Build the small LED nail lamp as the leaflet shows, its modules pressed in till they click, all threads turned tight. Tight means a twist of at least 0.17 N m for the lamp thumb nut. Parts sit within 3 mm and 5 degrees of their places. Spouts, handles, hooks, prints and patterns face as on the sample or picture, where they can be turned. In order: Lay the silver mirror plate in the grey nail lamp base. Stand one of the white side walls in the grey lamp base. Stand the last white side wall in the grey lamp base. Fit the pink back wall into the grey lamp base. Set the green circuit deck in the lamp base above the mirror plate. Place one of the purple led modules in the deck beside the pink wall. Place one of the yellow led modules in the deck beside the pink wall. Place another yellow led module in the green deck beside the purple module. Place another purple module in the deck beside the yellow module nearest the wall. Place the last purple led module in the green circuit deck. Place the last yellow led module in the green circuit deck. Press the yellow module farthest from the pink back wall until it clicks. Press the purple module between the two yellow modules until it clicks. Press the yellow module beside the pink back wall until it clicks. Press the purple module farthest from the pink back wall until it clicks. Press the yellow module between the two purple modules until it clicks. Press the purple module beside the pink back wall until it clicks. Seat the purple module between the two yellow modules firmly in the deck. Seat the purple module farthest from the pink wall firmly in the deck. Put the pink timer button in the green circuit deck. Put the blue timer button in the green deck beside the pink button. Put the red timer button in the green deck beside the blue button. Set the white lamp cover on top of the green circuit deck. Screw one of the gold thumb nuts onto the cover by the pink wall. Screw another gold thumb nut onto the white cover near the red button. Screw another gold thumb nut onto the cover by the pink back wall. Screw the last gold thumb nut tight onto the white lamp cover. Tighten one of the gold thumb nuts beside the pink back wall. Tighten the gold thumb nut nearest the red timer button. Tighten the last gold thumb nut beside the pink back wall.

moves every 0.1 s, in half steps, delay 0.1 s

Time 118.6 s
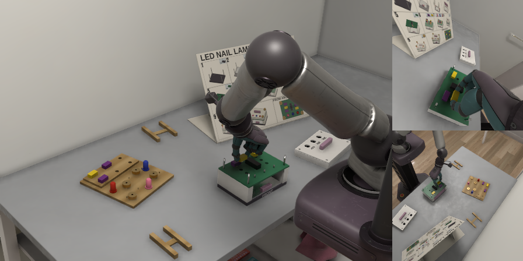C529 R540693561486598515577501564013t515527624i515565625m507545563r490543556l478542551e539584468

R502512500500498500500
R502524502
R504532501500498498500
R504530501
R504526499500498500500
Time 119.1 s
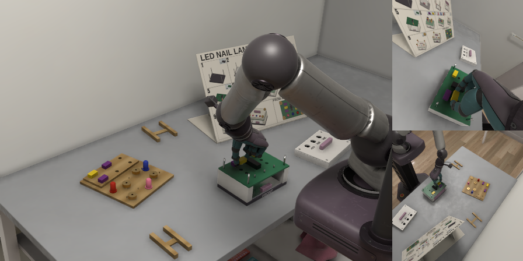C529 R540696561487598515576500564013t515527624i515565625m507545563r490543556l478542551e537586468

R502520500
R502512500
hold
hold
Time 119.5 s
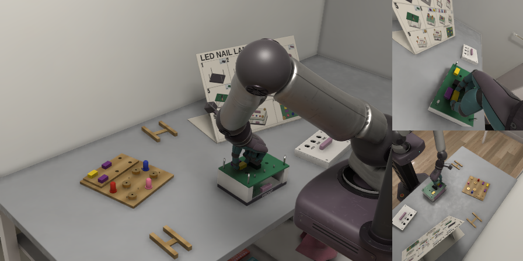C529 R540700561487598515576500565013t515527624i515565625m507545563r490543556l478542551e535589469

hold
Rt501506499i501494499
Rt499500500i500499500
Rt500498500i500502500
Rt500497500i500503500
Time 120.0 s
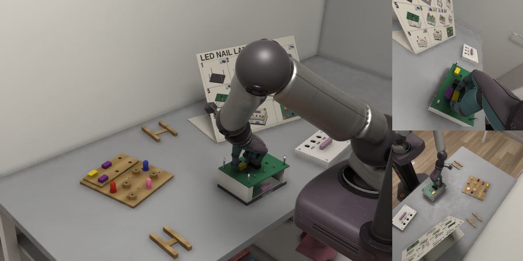C529 R540700561487598515576500565013t515527624i515566625m507545563r490543556l478542551e535589469

hold
hold
Rt500498500i500501500m500499504r500498504l500499503
Ri500502500m500498507
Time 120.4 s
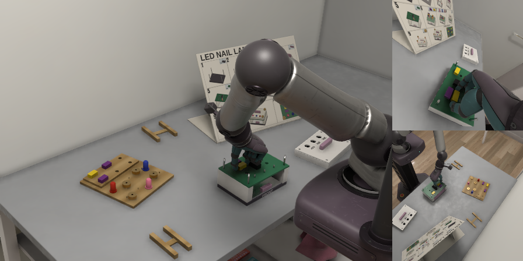C529 R540700561487598515576500565018t515524624i515569625m507545563r490543556l478542551e535589469

Rm500498507r500498507l501498506
Rm499499507r500500504l501500504
Rr500500504l500500503
Rr500500502l500500502
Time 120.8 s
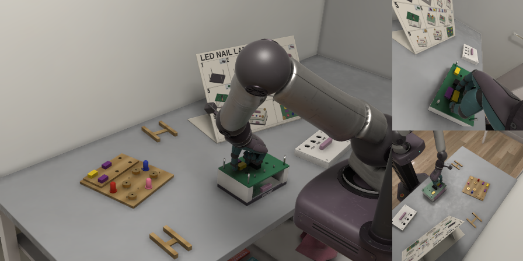C529 R540700561487598515576500565019t514523624i515571625m506543571r490541562l478540557e535589469

Rm500501502r500500502
Rr500500502
R502496500t501498500i500501500l501500501
R502474500r500499501
R498452500r500499501
R480436500500498500500l500499501
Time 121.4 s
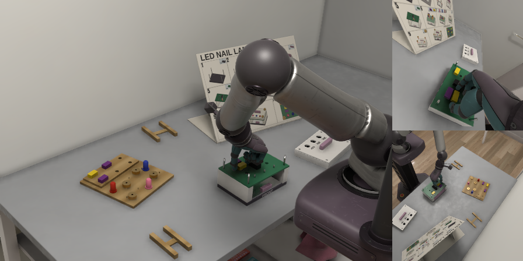C529 R540699561487598515576500565021t515521624i515572625m506544574r490541565l479540559e536588469

R457434499500496500500
R420446498500494500500
R389462498500490500500
R367480498500488500500
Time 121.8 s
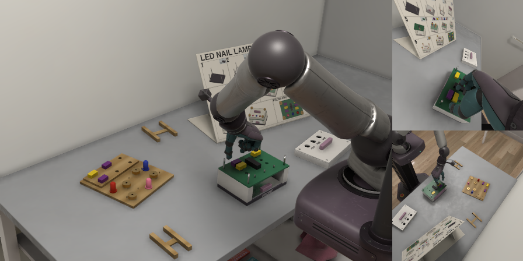C529 R534689561486598515575500566022t515521624i515572625m506544574r490540566l479539560e540584466

R357496498500488500500
R354510497500488500500
R354518497500488500500
R354524497500488500500
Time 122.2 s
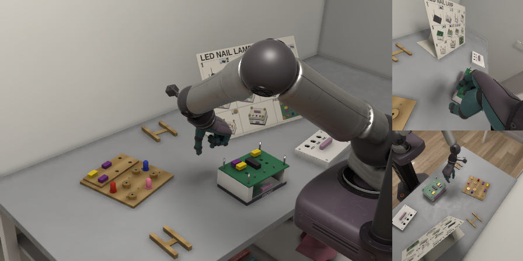C529 R511688560486598514570500571022t515521624i515572625m506544574r490540566l479539560e536589467

R354530497500486502500
R356534496500486502500
R358536496500486502500
R358538496500488502500
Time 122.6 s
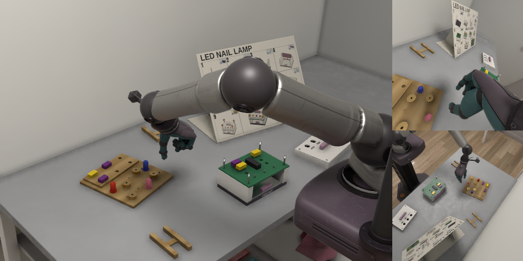C529 R487692560485598513565499576022t515521624i515572625m506544574r490540566l479539560e528599471

R359540498500488502500
R361544498500488502500
R363546497500486500500
R375546497500488500500
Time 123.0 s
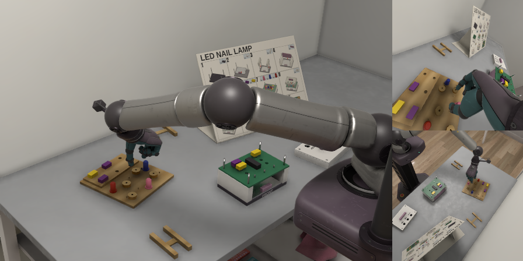C529 R464699560484598513560499580022t515521624i515572625m506544574r490540566l479539560e521613478

R393544497500490502500
R422540497498492502500
R449534498
R473522497
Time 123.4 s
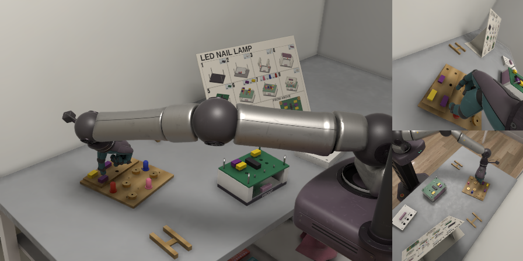C529 R446706560484598512555499583022t515521624i515572625m506544574r490540566l479539560e517630491

R489510498500498502500
R498502498
hold
hold
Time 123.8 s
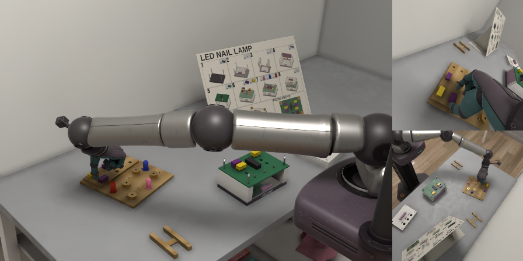C529 R442709559484598511554499584022t515521624i515572625m506544574r490540566l479539560e517635495

hold
hold
hold
R502496502
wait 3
R504506499
R504514499
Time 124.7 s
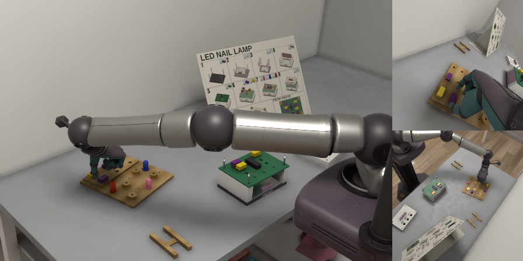C529 R442709560483598512554499584022t515521624i515572625m506544574r490540566l479539560e517635496

R504522499
R504526499
hold
R504510499
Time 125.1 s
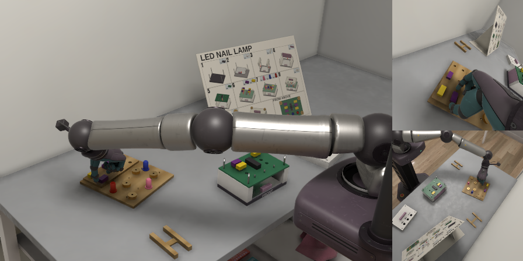C529 R442712560483598512554499584022t515521624i515572625m506544574r490540566l479539560e517638496

hold
Rt500504500i500496500
hold
Rt500504500i500496500
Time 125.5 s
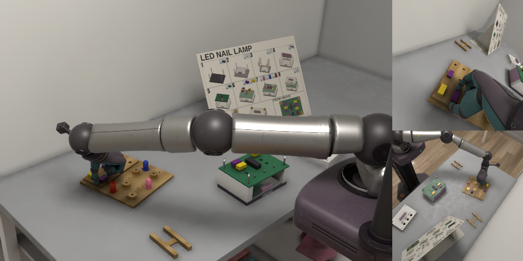C529 R442714560483598512554499584021t515521624i515572625m506544574r490540566l479539560e517638496

Rt500504500i500496500
Ri500496500
Rt500503500i500496500
Rt499500500i500499500
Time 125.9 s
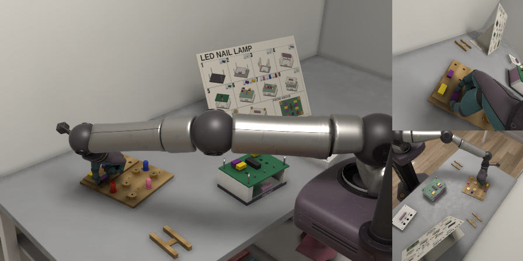C529 R442714559483598512554499584014t516526624i515567625m506544574r490540566l479539560e517639496

Rt500505499i501495499m500500499r500500499l500500499
Rt500510497i501490497m500500497r500500497l501500497
Rt501512497i501489497
Rt501512497i501488497m500500497r500500497l501501497
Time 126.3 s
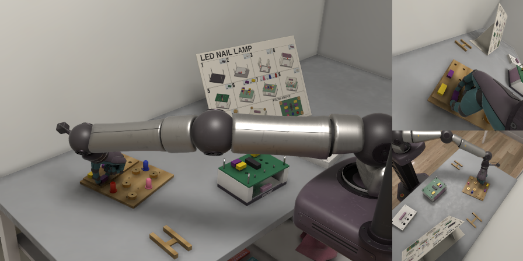C529 R442714559483598512554499584012t515527624i516566625m506544572r490540564l479539558e517638496

Rm500500497r500500497l501501497
Rm500500497r500500497
Rm500500497r500500497l500500498
Rm500500497r500500497l500500498
